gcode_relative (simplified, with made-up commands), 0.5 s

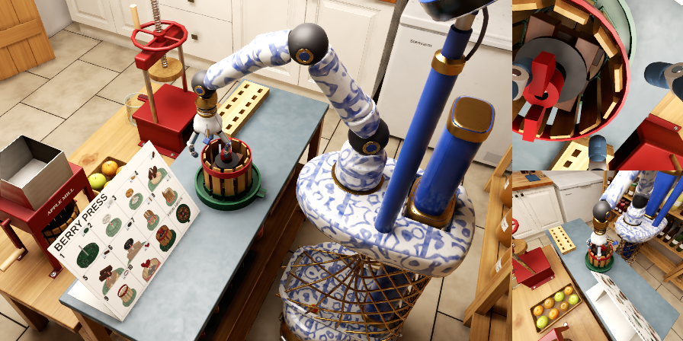R 516 107 186, 1 -1 -100, 100 -5 1, 92, tips 0 -60 146, 44 25 147, -44 25 147. Base. Camera -30 946 1164, 28 -61 -74, -90 -43 1

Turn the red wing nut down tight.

G91 G1 X0.5 Y0.7 Z0.7 A0.0 B0.0 C0.0 S88.3
M100 (thumb) 0.0 3.6 0.5
M100 (index) 4.7 2.8 0.0
M100 (middle) -5.1 3.2 0.1
